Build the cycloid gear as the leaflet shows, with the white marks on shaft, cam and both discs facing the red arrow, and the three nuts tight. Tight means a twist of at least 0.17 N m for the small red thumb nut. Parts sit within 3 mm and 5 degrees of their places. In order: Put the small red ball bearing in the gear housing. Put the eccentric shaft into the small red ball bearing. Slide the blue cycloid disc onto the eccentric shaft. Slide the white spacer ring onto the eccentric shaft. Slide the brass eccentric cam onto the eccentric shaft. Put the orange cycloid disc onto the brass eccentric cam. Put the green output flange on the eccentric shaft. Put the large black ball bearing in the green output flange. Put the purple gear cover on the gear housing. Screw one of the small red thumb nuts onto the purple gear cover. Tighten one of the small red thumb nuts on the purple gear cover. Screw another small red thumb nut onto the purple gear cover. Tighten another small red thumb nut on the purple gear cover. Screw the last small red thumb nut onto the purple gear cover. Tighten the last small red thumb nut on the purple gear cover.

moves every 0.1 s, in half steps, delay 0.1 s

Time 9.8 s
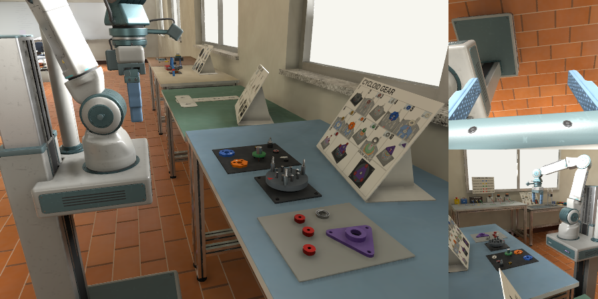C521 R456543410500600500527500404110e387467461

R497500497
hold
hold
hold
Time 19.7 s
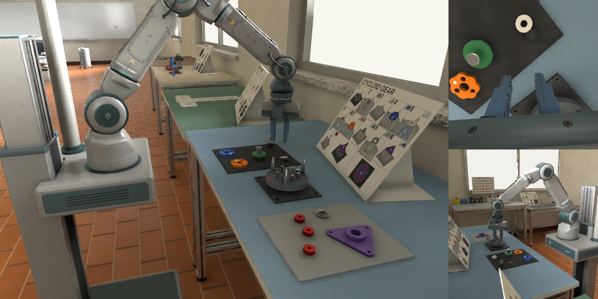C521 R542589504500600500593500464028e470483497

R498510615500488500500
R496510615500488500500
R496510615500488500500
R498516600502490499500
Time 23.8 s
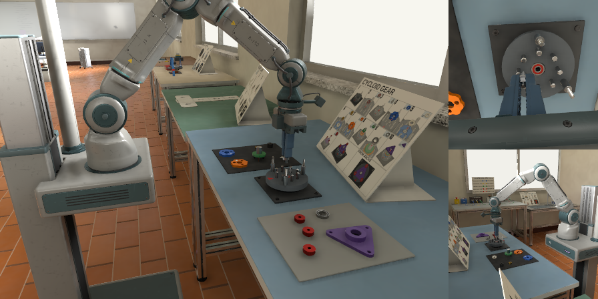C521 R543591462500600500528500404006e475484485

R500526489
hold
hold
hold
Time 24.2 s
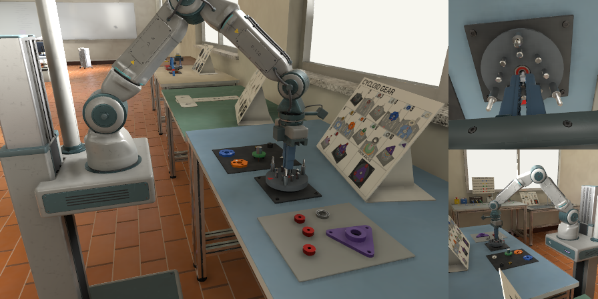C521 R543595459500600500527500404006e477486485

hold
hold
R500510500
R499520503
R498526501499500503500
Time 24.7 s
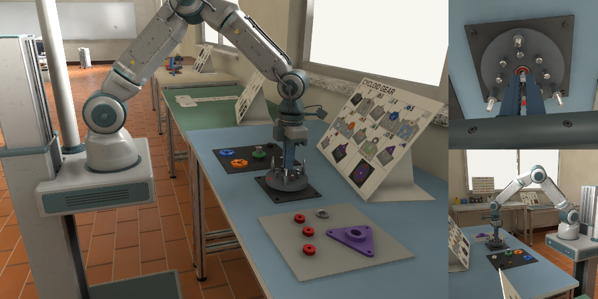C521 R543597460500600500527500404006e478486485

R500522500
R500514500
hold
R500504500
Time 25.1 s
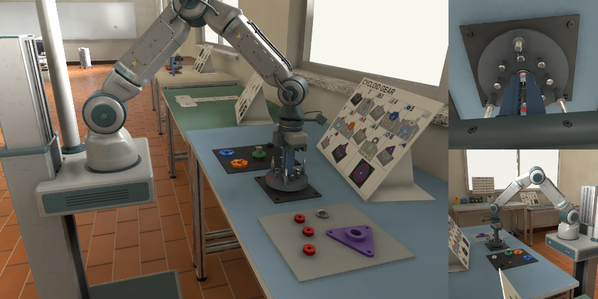C521 R543600460499600500527500404006e479488486

hold
hold
R500504500500500500522
hold
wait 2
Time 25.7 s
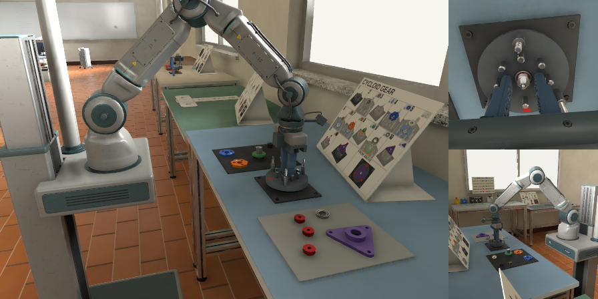C521 R543600460499600500527500404028e479488486

R500482500
R500450500
R491426514
R473424541
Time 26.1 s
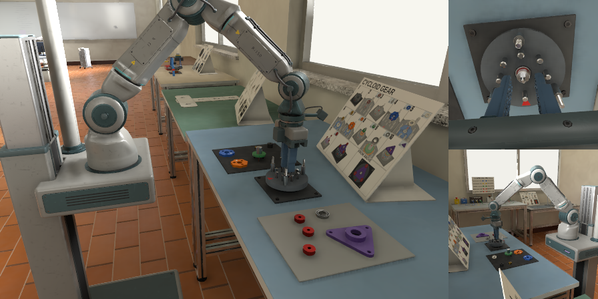C521 R543592460499600500527500404028e475484486

R452448570500496500500
R438480589500492500500
R431504598500488500500
R429514603500486500500
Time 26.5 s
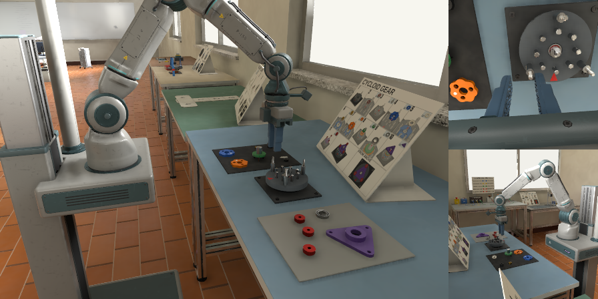C521 R531586477500600500532500405028e462476491

R429514603500486500500
R429514603501488502500
R430512602501488502500
R430512602500488500500
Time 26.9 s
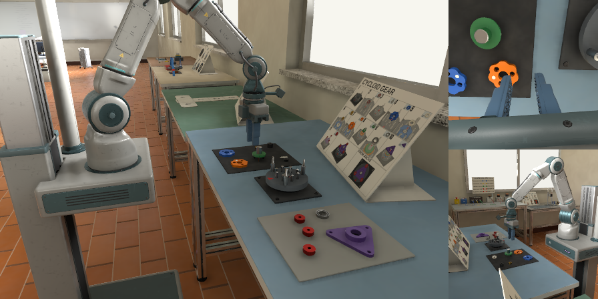C521 R517589497500600500540500409028e452472496

R429514603502486499500
R429514603502486499500e460494529
R439520590500490500500
R453530568500494500500
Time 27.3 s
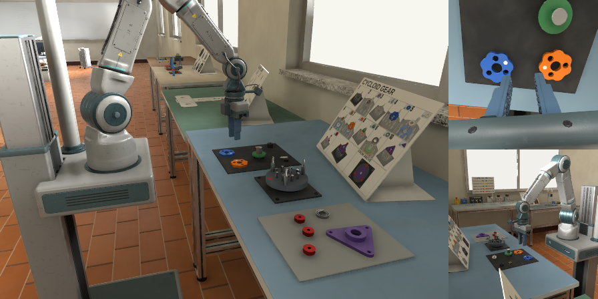C521 R505592515500600500548500412028e446471499

R472530539
R489518515
hold
hold
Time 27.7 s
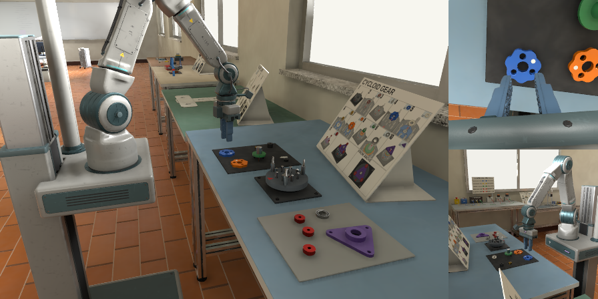C521 R500596522500600500549500413028e445472504

hold
R500516500500500500540
R500534500500500500540
R501546497500500500540
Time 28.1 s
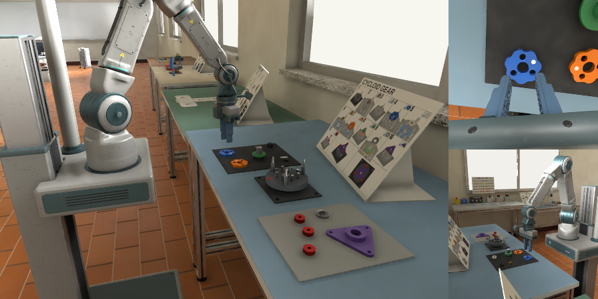C521 R500599522500600500549500413061e447473506

R501546497
R499542498
R500536500
R502522499
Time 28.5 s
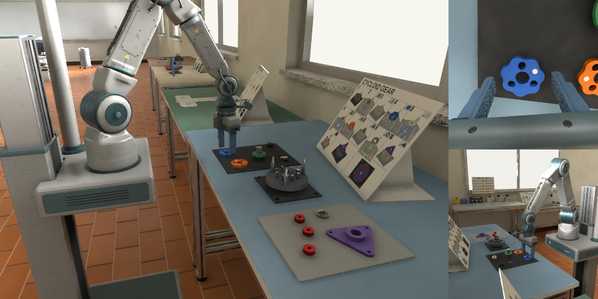C521 R500608522500600500549500413070e452477509

R500508500
hold
hold
hold
R500500500500500500460
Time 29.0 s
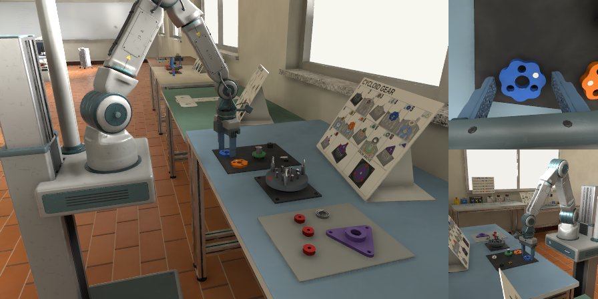C521 R500609522500600500549500413070e453477509

R500500500500500500460
R500500500500500500460
R500500500500500500490
R500482500500500500490
R500452500500500500490
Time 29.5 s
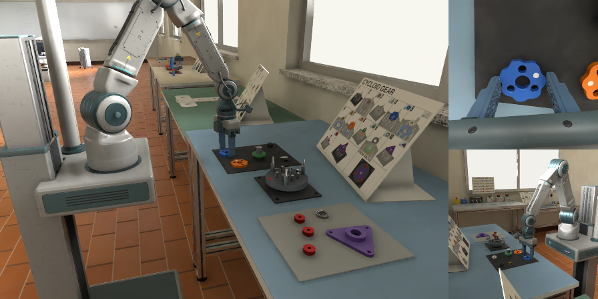C521 R500609522500600500549500413056e452477509

R503416497
R507394491
R519402471500514500500
R536434445500538500500
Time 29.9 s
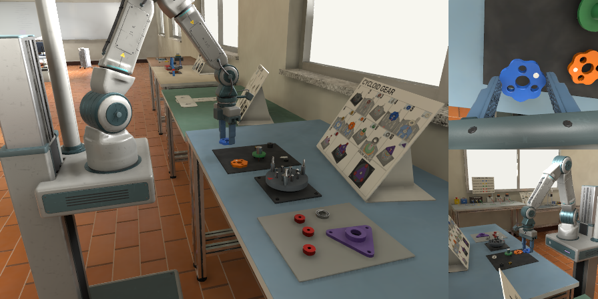C521 R501592521501600500549500413056e442470500

R550468425499564503500
R557486420499584503500
R555494421500594500500
R555494421499596498500e528514512
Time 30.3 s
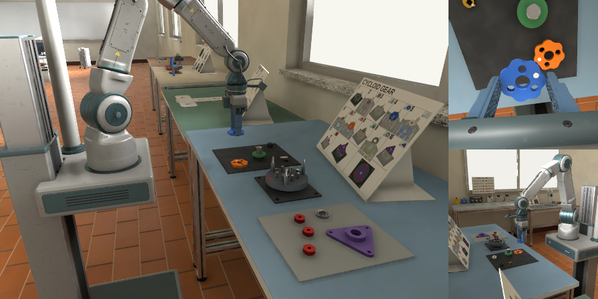C521 R511585507499600500504500400056e445470498

R554496419499596498500e533518517
R556494422499596498500
R553494421499596498500
R553494421500596500500
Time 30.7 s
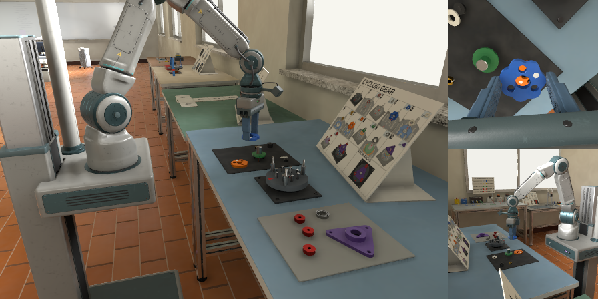C521 R521584491500600500440500420056e453474501

R553496421500596500500
R553496421500596500500
R553496421499596498500
R554496419499596498500
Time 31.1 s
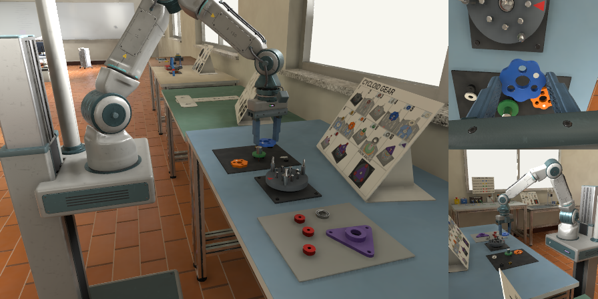C521 R532583475499600500403499474056e464481503

R551510427499576498500
R544536436500540500500e564548492
R530556456e555544492
R515562477
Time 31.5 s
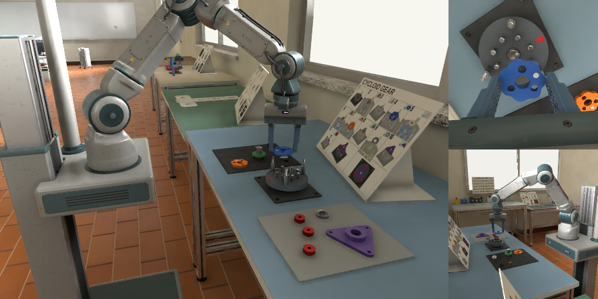C521 R541587461499600500402499518056e476490502

R502546495
R497524499
hold
hold
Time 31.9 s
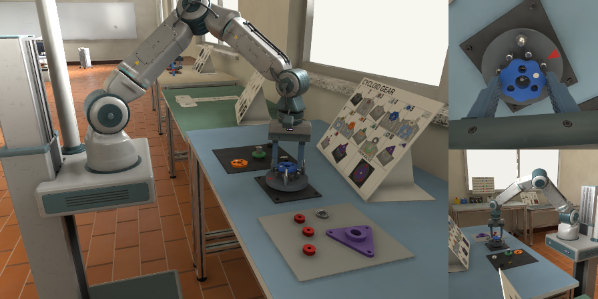C521 R542595460500600500401500517056e479493501

hold
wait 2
R499506503
R499514503
R498516501
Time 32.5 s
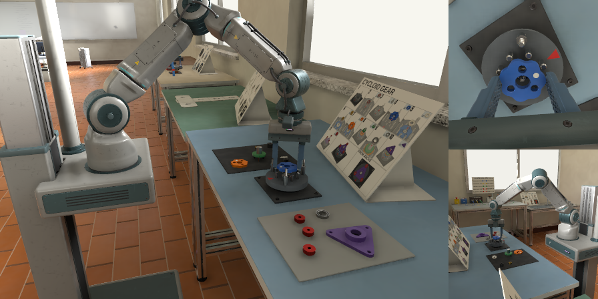C521 R542596460500600500401500517056e480493502

R499512498
R500506500
hold
hold
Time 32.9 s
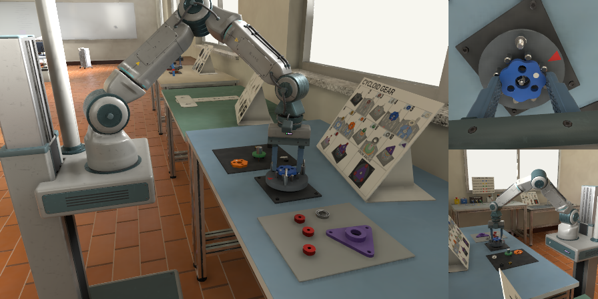C521 R542598460500600500401500517056e480494502

hold
R500500500500500500510
R500500500500500500506
hold
hold
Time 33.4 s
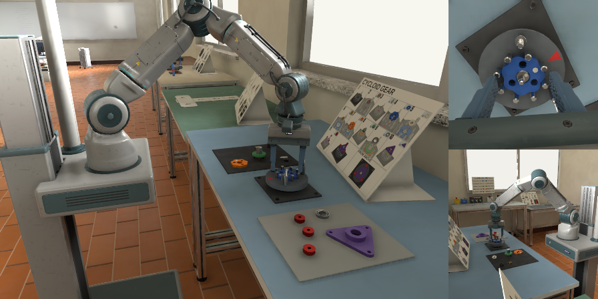C521 R542598460500600500401500517062e480494502

R500484500
R500456500
R501432514
R503424542500498500500
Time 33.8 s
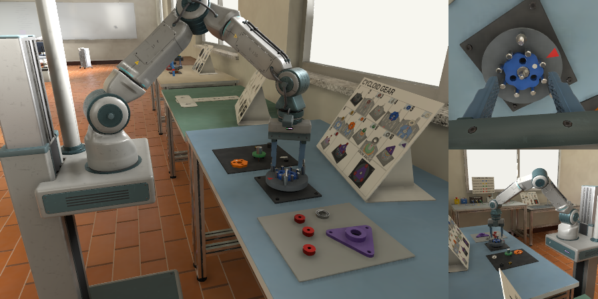C521 R542590460500600500401500517062e477491502

R509446572493492498500
R512482596485484499500
R512512609480480499500
R514522613478478498500e477528584
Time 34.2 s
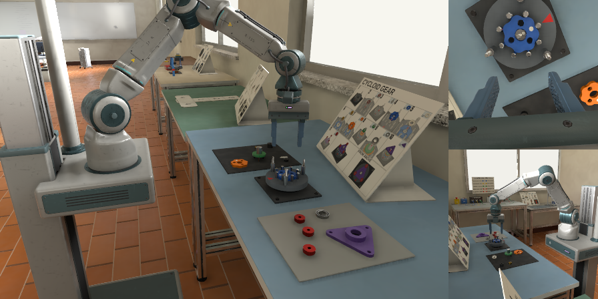C521 R544585478501600492400501508062e470489512

R513520611478478498500e477534584
R513520611478476500500e478540582
R513520611478478500500
R513520611479478502500
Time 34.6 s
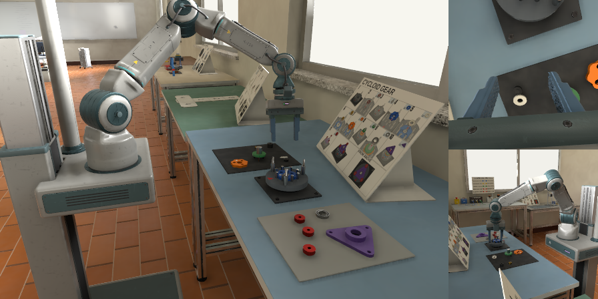C521 R547589500504597477400502492062e466497528

R510526597484482502500
R508536570490490502500
R504534537496496500500
R502518516
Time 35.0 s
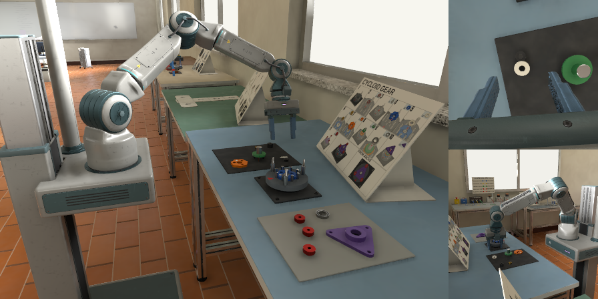C521 R549595515505595469401500484062e465506537

hold
hold
hold
R502528489500500500475
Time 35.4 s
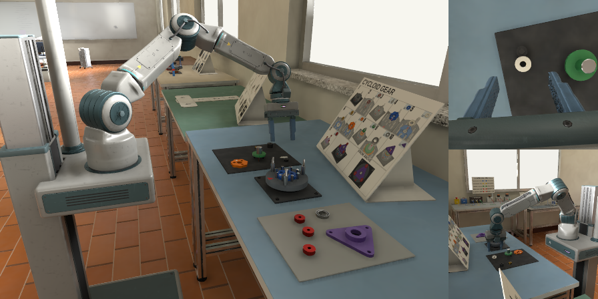C521 R549595515505595469401500483062e465506538

R505556479
R505570474
R505560479
R501536487
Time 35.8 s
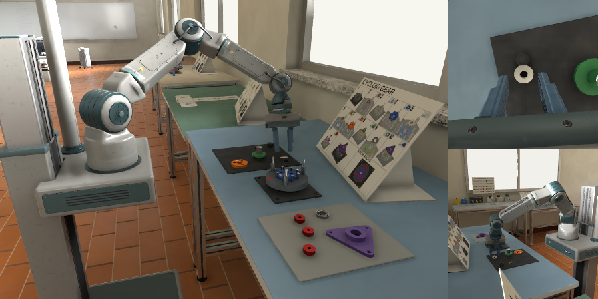C521 R550605512505595469401500483037e468510538

hold
hold
hold
hold
R500500500500500500497
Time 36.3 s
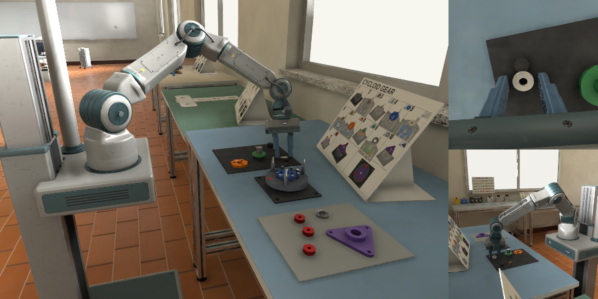C521 R550609511505595469401500483037e470512538

R500500500500500500496
R500500500500500500497
hold
R500500500500500500497
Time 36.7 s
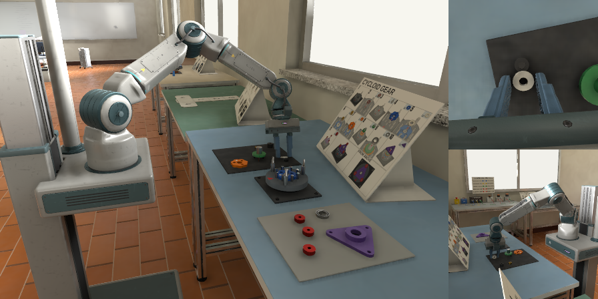C521 R550609511505595469401500483031e470512538

hold
R500500500500500500497
hold
R500494500
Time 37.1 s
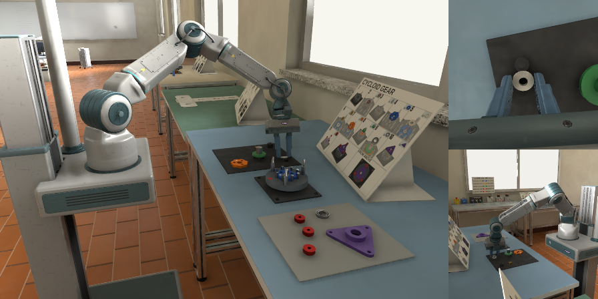C521 R550609511505595469401500483027e470512538

R500470500
R499440498
R498410488
R496402474503500501500
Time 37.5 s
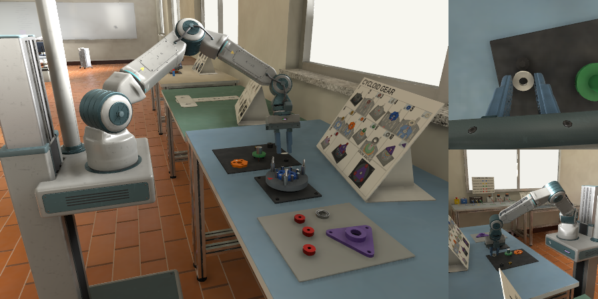C521 R550601511506595469401500483027e467506536

R494428440507500502500
R490464407514500503500e507450441
R486492387519500505500e519454428
R485500385524502506500e526458417
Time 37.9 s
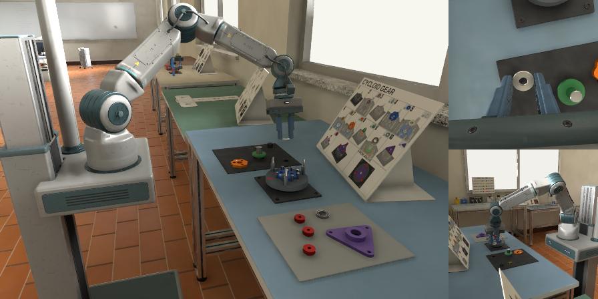C521 R548589500505596474401500483027e466498528

R484502386523502504500e530462411
R485502385523500504500e531470409
R484504386523500504500e531478409
R486508392523500504500e532488412
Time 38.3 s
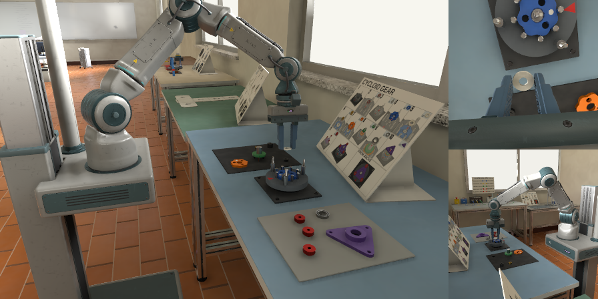C521 R545589474501600491401500483027e473489507

R489522416
R493536449
R496530480
R499512492500500500500
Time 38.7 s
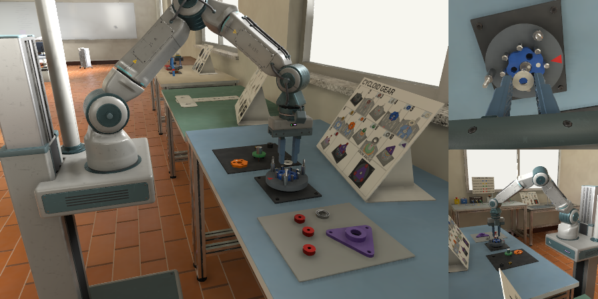C521 R543594460500600500401500484027e478490498

hold
hold
hold
R501512502
R499522503
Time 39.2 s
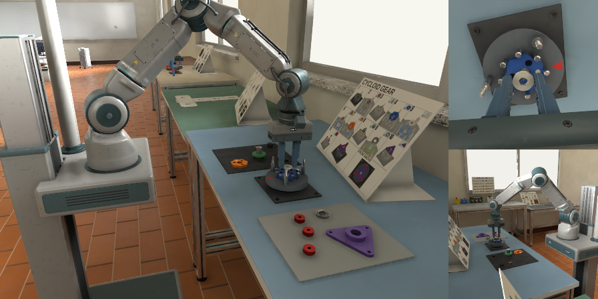C521 R543595459500600500401500483027e479491498

R499530503
R500526500
R500516500
hold
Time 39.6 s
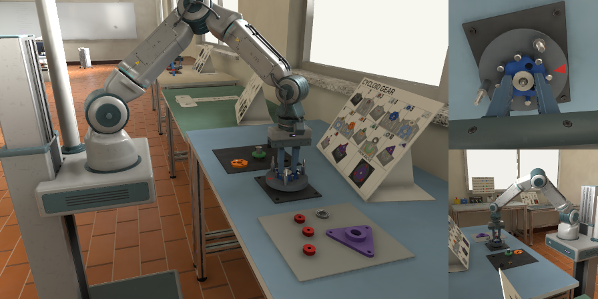C521 R543600460500600500401500484027e481493498

hold
R500500500503500501504
hold
R500500500500500500500
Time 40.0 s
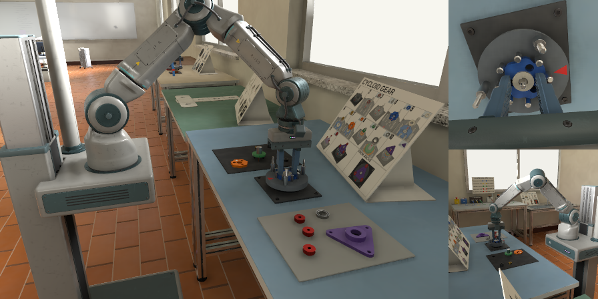C521 R543600460500600501401500484031e481493497

hold
R500494500
R500468500
R498440507500498500500
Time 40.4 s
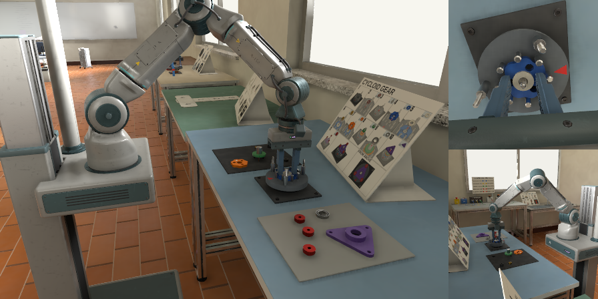C521 R543598460500600500401500484031e480492498

R493428537500490500500
R486440570500480500500
R481468600500454500500
R478496614500430500500
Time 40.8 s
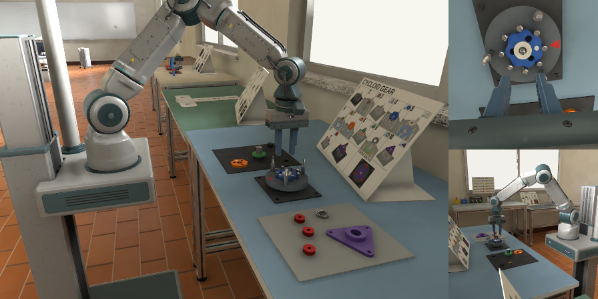C521 R541587472500600500405500468031e470484501

R476510621500414500500
R476512621500412500500e467490526
R476512621500412500500
R476514621499412503500
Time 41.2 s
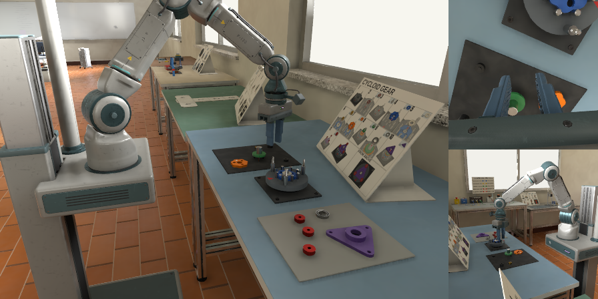C521 R536589496500600500440500420031e463482506

R476512621501412502500
R474512622500414500500
R474512622500414500500
R477514616500418500500
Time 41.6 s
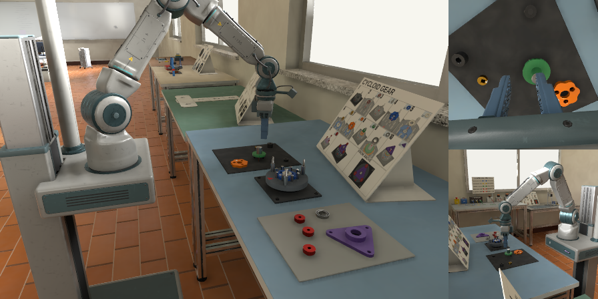C521 R531591520500600500497500400031e460482510

R483524593500442500500
R487532561500472500500
R495524530500492500500
R498510511
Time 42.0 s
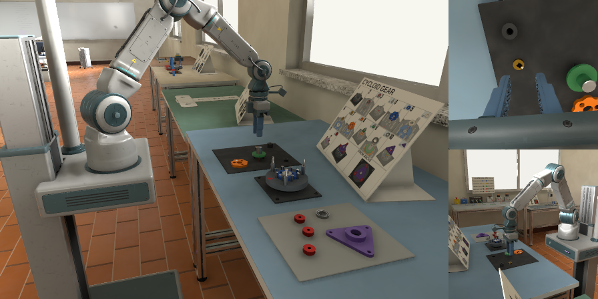C521 R528596534500600499524499403031e461484514

hold
R499500498
hold
hold
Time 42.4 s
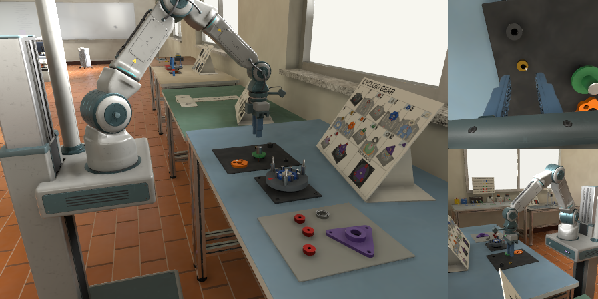C521 R528596534500600499524499403031e461485515

R500528500501498502500
R503558501
R503570501500498500500
R503556501
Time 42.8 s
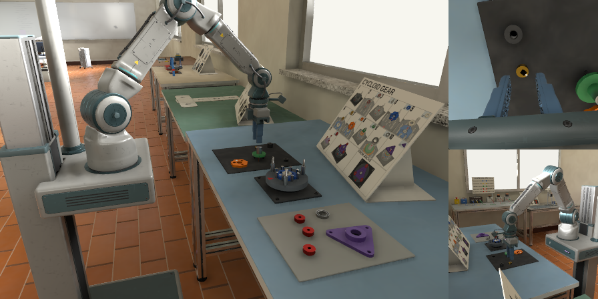C521 R529605535499600499525500403031e465489517

R500530500
hold
R500500500
hold
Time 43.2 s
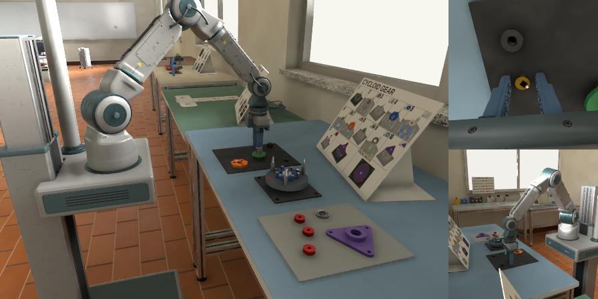C521 R529609535500600500525500403031e467491518

hold
R500500500500500500469
hold
hold
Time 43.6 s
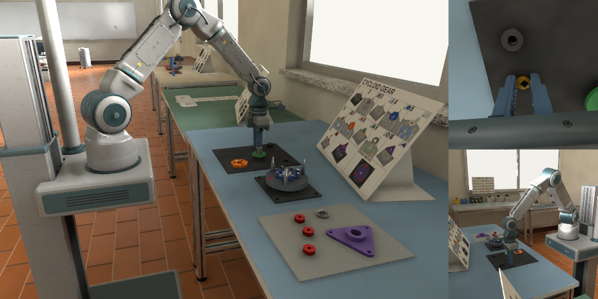C521 R529609535500600500525500403017e467491518

hold
R500484500
R500454500
R500422496e466466485
R504400488e461458477
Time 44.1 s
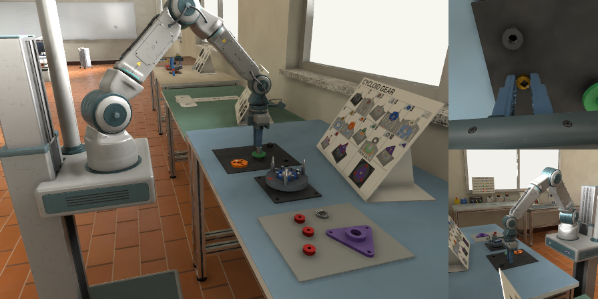C521 R529604535500600500525500403017e464487516

R509410462500506500500e470460467
R516442425500516500500e487470460
R519476396501526502500e504484460
R523494384501534502500
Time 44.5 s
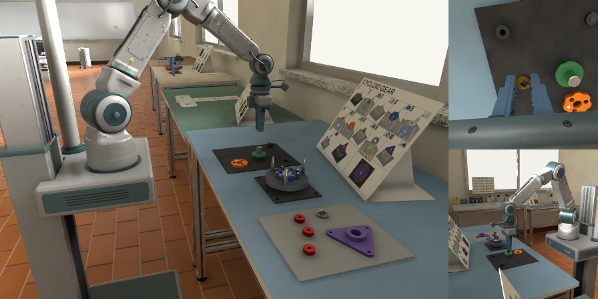C521 R531589525501600500518500402017e460481509

R523498382500538500500
R523500382498540501500
R523500384498540501500
R523502384500538500500
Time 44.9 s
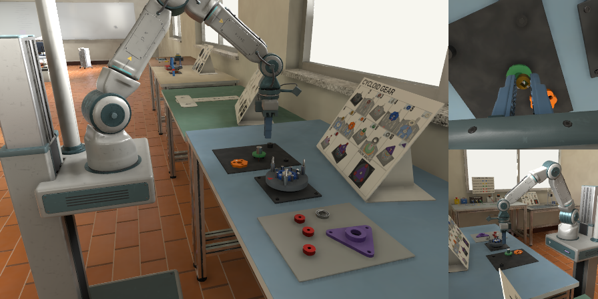C521 R535588501500600500492500400017e464480502

R523502382499538498500
R523502382499538498500
R523502384500538500500
R522502386500536500500e538518470
